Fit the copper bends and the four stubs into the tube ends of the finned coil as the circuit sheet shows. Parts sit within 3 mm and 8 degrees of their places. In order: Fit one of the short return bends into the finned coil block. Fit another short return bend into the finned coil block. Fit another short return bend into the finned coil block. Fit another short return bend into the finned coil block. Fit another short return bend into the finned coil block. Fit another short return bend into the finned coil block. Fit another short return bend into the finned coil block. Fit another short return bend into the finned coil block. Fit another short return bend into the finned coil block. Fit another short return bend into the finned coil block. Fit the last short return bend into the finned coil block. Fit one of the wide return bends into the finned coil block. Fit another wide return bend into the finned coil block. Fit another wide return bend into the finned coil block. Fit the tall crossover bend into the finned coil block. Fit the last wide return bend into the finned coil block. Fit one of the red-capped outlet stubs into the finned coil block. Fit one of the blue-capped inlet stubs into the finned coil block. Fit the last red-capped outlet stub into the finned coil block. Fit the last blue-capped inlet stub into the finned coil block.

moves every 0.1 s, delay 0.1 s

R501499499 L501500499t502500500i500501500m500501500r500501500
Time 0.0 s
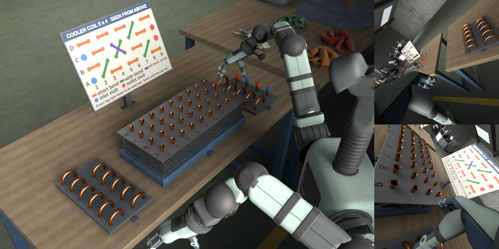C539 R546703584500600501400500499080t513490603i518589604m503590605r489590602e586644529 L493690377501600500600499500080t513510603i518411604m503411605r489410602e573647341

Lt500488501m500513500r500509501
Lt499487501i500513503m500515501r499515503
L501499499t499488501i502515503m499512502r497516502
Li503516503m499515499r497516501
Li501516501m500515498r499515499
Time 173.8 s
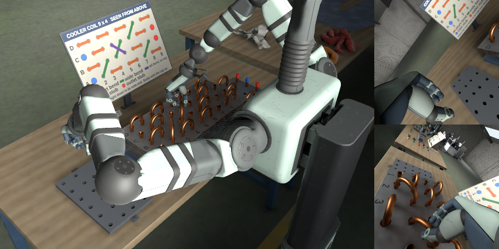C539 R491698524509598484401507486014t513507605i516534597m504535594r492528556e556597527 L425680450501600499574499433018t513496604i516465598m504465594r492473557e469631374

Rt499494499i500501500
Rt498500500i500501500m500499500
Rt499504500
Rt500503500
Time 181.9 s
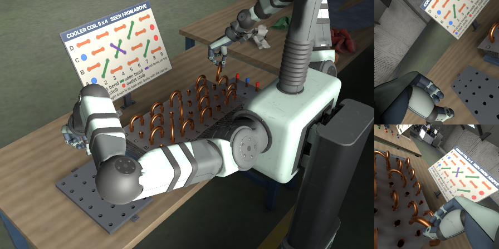C539 R525682568498598482401501516007t512515606i516535598m504535595r492528556e589589537 L425680450501600499574499433018t513496604i516465598m504465594r492473557e469631374

R457506474500489501500
R459510475500490501500
R465513478500492501500
R473514483500495500500
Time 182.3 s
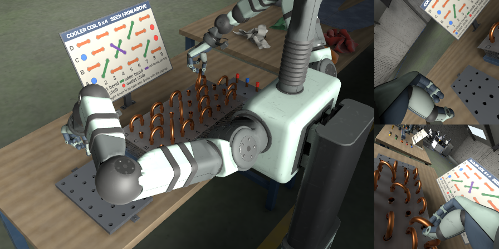C539 R506684556500598481400500499007t512515606i516535598m504535595r492528556e575593538 L425680450501600499574499433018t513496604i516465598m504465594r492473557e469631373

R485514490
R496513496500499501500
R502508500
hold
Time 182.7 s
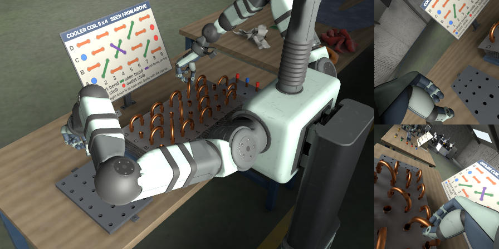C539 R498691551501598481400500494007t512515606i516535598m504535595r492528556e568597538 L425680450501600499574499433018t513496604i516465598m504465594r492473557e469632373

hold
R501499500
R501499500500500499500
R500502500501497497500
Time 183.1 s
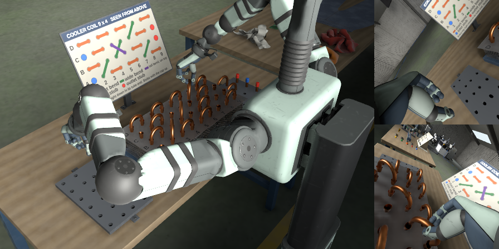C539 R498691551501598481400500494007t512515606i516535598m504535595r492528556e568597539 L425680450501600499574499433018t513496604i516465598m504465594r492473557e469632373

R500506500501495495500
R501507499501496496500
R501506500
R502505500
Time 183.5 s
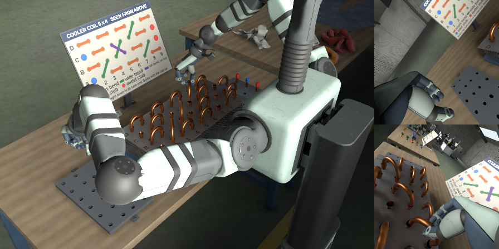C539 R498693551507598482401505489007t512515606i516535598m504535595r492528556e565599538 L425680450501600499574499433018t513496604i516465598m504465594r492473557e469632373

R502506500
R502507500
R502507500500500499500
R500504500500500498500
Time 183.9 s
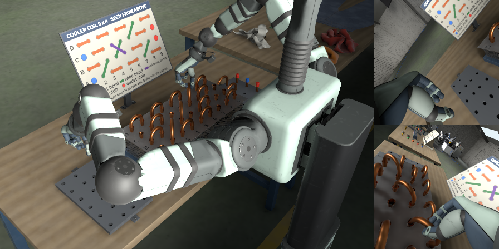C539 R498696551507598482401505489007t512515606i516535598m504535595r492528556e563600539 L425680450501600499574499433018t513496604i516465598m504465594r492473557e469632373

R499501500500500496500
R500500500
hold
hold
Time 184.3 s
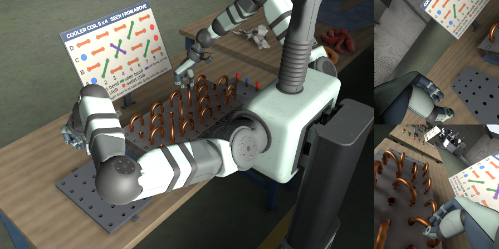C539 R498698551511598482401510489007t512515606i516535598m504535595r492528556e562601539 L425680450501600499574499433018t513496604i516465598m504465594r492473557e469632373

hold
hold
hold
R502499500
hold
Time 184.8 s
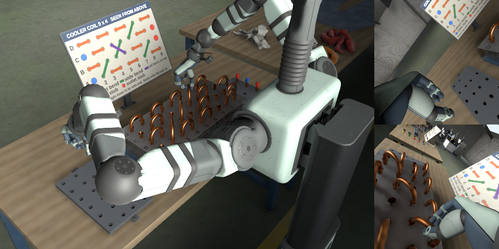C539 R498698551511598482401509489007t512515606i516535598m504535595r492528556e562601539 L425680450501600499574499433018t513496604i516465598m504465594r492473557e469632373

hold
Rt499494499i500501500m500500499
R502500500t501488499i500502500m500501499
Rt504487499
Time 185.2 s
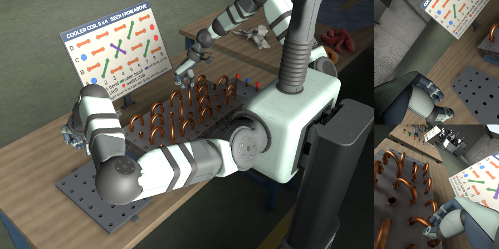C539 R498698551511598482401509489008t512514606i516535598m504535595r492528556e562601539 L425680450501600499574499433018t513496604i516465598m504465594r492473557e469632373

Rt503487499i500501500
Rt500492499i500499500m500499500
Rt498496499
Rt498500500
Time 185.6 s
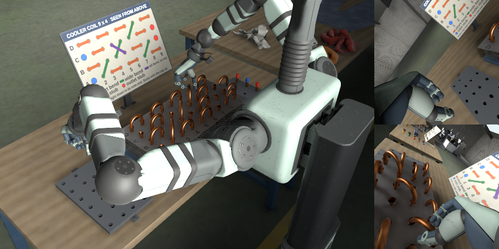C539 R498698551511598482401509489023t514500605i516536597m504536594r492528556e562601539 L425680450501600499574499433018t513496604i516465598m504465594r492473557e469632373

Rt499503500
Rt500504500
Rt500503500
hold
Rt500501500
R502498500
R502491500
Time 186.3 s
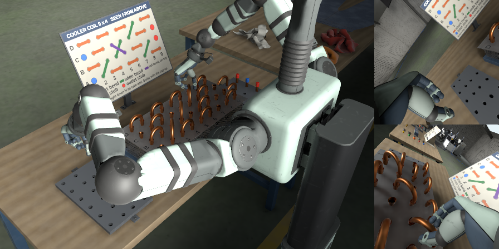C539 R498698551511598482401509489019t512503605i516535597m504535594r492528556e562601539 L425680450501600499574499433018t513496604i516465598m504465594r492473557e469632373

R502484501
R504482505500501500500
R509483512500502500500
R516489525501506499500
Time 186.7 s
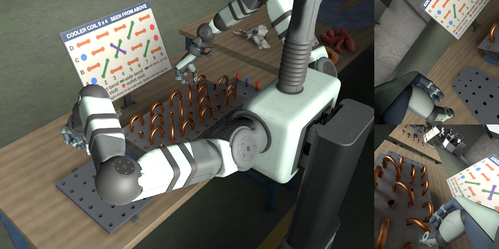C539 R499692553511598482401510490019t512503605i516535597m504535594r492528556e564599538 L425680450501600499574499433018t513496604i516465598m504465594r492473557e469632373

R523495538501509498500
R527501545500513497500
R529504547500515496500
R529508546501517496500
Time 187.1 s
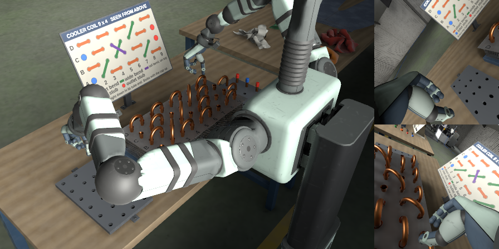C539 R508690569512598481401513505019t512503605i516535597m504535594r492528556e570598541 L425680450501600499574499433018t513496604i516465598m504465594r492473557e469631373

R528510545501518496500
R528513544501518495500
R527515543501518495500
R527519543501518496500
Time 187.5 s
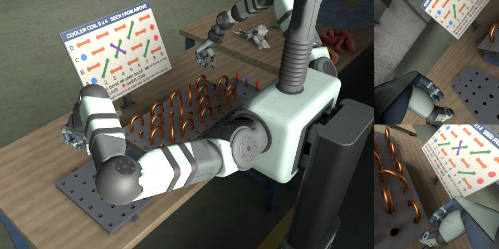C539 R519695588513597479407519530019t512503605i516535597m504535594r492528556e574602547 L425680450501600499574499433018t513496604i516465598m504465594r492473557e469632373

R526522542501518496500
R526526541501517496500
R524530538501516496500
R521534533502514496500
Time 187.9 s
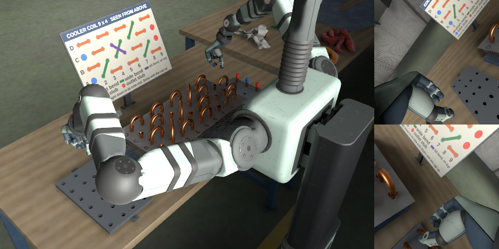C539 R529705606513596476419524553019t512503605i516535597m504535594r492528556e575611555 L425680450501600499574499433018t513496604i516465598m504465594r492473557e469632373

R516535526502511497500
R510529515501506499500
R505521506
R503510501
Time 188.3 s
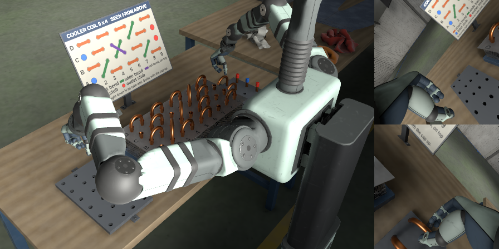C539 R535719616513596476427526564019t512503605i516535597m504535594r492528556e575623561 L425680451501600499574499433018t513496604i516465598m504465594r492473557e469632373

hold
R500499499500500500500
hold
hold
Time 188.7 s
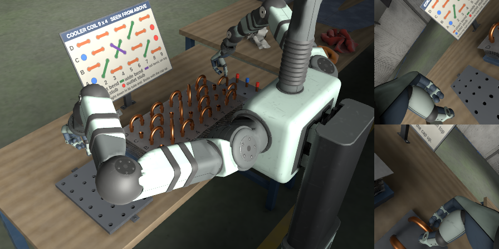C539 R535721616513596476428526564019t512503605i516535597m504535594r492528556e575625562 L426680450501600499574499433018t513496604i516465598m504465594r492473557e469632373

hold
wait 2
R500499498
hold
R501499499
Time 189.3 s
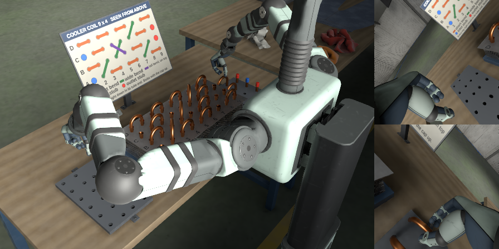C539 R535721616514596476427526564019t512503605i516535597m504535594r492528556e574626562 L425680450501600499574499433018t513496604i516465598m504465594r492473557e469632373

hold
hold
R501503499
R501507499
R501510499
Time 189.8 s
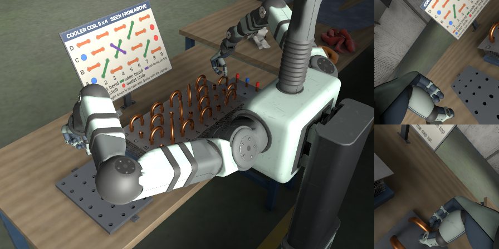C539 R535721616514596476427526564019t512503605i516535597m504535594r492528556e574626562 L425680450501600499574499433018t513496604i516465598m504465594r492473557e469632373

R501511498
R502509498
R503505498
R503502498
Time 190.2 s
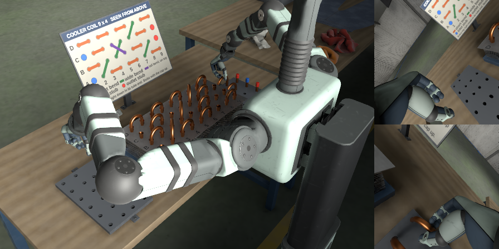C539 R535726616514596476427526564019t512503605i516535597m504535594r492528556e574629563 L425680450501600499574499433018t513496604i516465598m504465594r492473557e469632373

hold
hold
hold
Rt499513500
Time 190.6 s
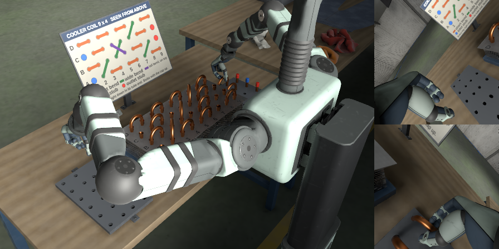C539 R535726615513596476427526564019t512503605i516535597m504535594r492528556e574629563 L425680450501600499574499433018t513496604i516465598m504465594r492473557e469632373

hold
Rt500512500
Rt501509500
Rt501508500
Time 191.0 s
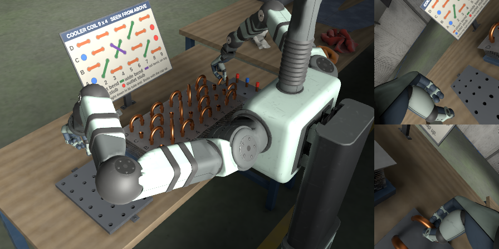C539 R535726615513596476427526564008t512514605i516535598m504535594r492528556e574629563 L425680450501600499574499433018t513496604i516465598m504465594r492473557e469632373

Ri500499499
Rt500507500m500499499
Rt500507500m500498498
Ri501497498
Rt501509499m500497497
hold
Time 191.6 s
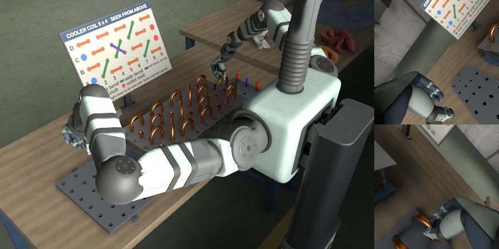C539 R535726615514596476427526564007t512516606i516536598m504535594r492528556e574629563 L425680450501600499574499433018t513496604i516465598m504465594r492473557e469632373

hold
R501494499
R501487499
R500477499500501500500
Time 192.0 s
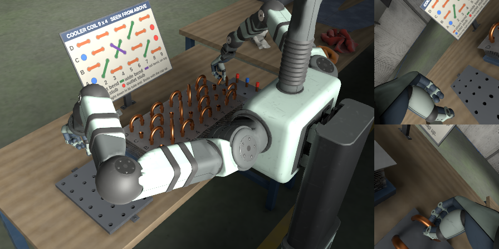C539 R535726615514596476428526564006t512516606i518535598m504535594r492528556e574628563 L425680450501600499574499433018t513496604i516465598m504465594r492473557e469632373

R500468498500502500500
R499457495500504500500
R497449491500506500500
R494447486500507500500
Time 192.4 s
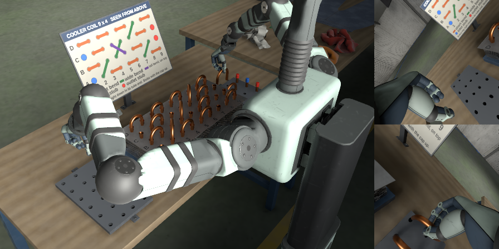C539 R535713615513596475430526566006t512516606i518535598m504535594r492528556e575619559 L425680450501600499574499433018t513496604i516465598m504465594r492473557e469632373

R493449482500509500500
R489452477500510500500
R486455472500510500500
R484459467500510499500
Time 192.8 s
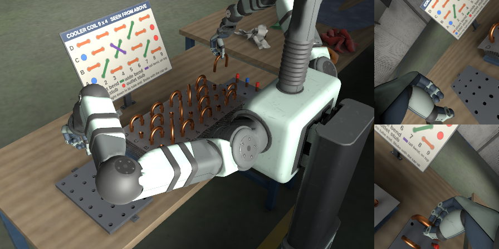C539 R531691607509596475438526575006t512516606i518535598m504535594r492528556e577602549 L425680450501600499574499433018t513496604i516465598m504465594r492473557e469632373

R483464463500510499500
R481469459500511500500
R480474456500511500500
R479480455500511500500
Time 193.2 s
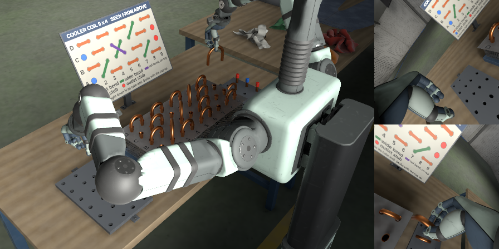C539 R524676592506596474451526583006t512516606i518535598m504535594r492528556e575590533 L425680450501600499574499433018t513496604i516465598m504465594r492473557e469632373

R478485454500511500500
R477491452500511500500
R477495451500511500500
R478499452500511500500
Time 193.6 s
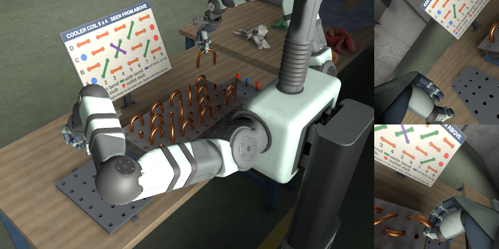C539 R514670572501597474465525590006t512516606i518535598m504535594r492528556e572584518 L425680450501600499574499433018t513496604i516465598m504465594r492473557e469631373

R478503452500511500500
R478508453500510500500e484503479
R478513453500509500500e484505489
R478518455500509500500e483508500
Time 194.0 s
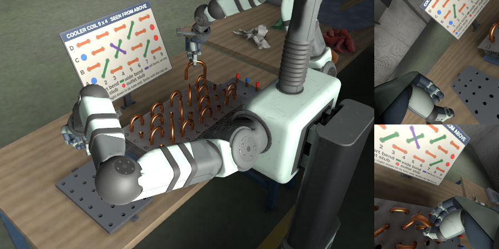C539 R504671551497597475480524595006t512516606i518535598m504535594r492528556e567583507 L425680450501600499574499433018t513496604i516465598m504465594r492473557e469631374

R480522457500508500500e479512506
R483525463500507500500e476516508
R487527471501505500500e476517505
R493524483
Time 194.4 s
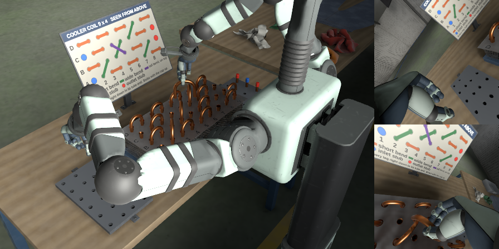C539 R495680533495597475492524597006t512516606i518535598m504535594r492528556e559588508 L425680450501600499574499433018t513496604i516465598m504465594r492473557e469631374

R498518493500501500500
R501509499
hold
hold
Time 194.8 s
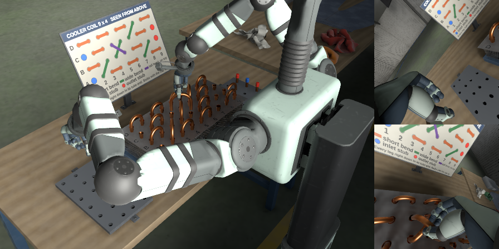C539 R492688528494597476494524597006t512516606i518535598m504535594r492528556e553592508 L425680450501600499574499433018t513496604i516465598m504465594r492473557e469631374

hold
R502499500
hold
R502502501498500501500
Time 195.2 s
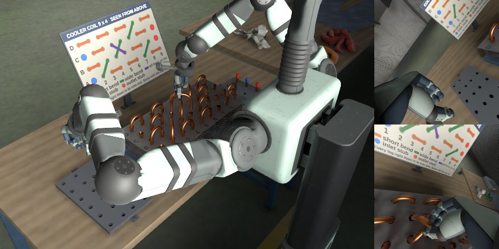C539 R493688528494597476494524597006t512516606i518535598m504535594r492528556e553592508 L425680450501600499574499433018t513496604i516465598m504465594r492473557e469631374

R502506504495501501500
R502508505494501501500
R501507502
R501506500
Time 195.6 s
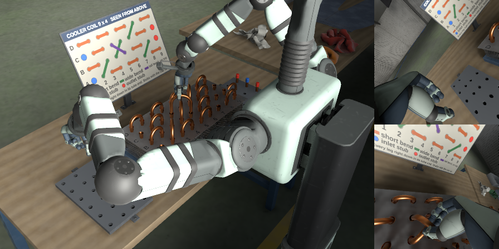C539 R493691529493595470495530595006t512516606i518535598m504535594r492528556e553593512 L425680450501600499574499433018t513496604i516465598m504465594r492473557e469631374

R502506499
R502506499
R502507500
R502506501499500500500
